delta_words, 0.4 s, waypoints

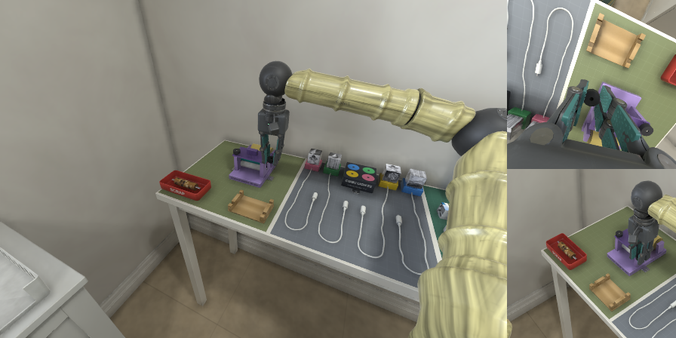R 57 357 604, 0 100 0, -94 0 35, 23. Base. Head -25 34. Camera 496, 0 56 83, 100 0 0

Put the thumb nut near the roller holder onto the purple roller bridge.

R left 14 up 5 away 83 ccw 37 close 23 E500500
